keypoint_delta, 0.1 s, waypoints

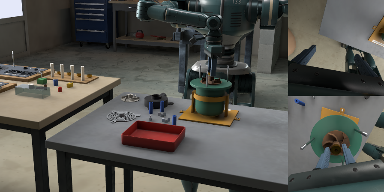R 286 403 1666, -1 100 1, -10 -1 99, 35. L 685 289 1665, 0 100 0, -97 0 24, 110. Base. Camera 599, 0 29 96, 100 0 0

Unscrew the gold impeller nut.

R500499500496500535503501466 L500500500 B500500500
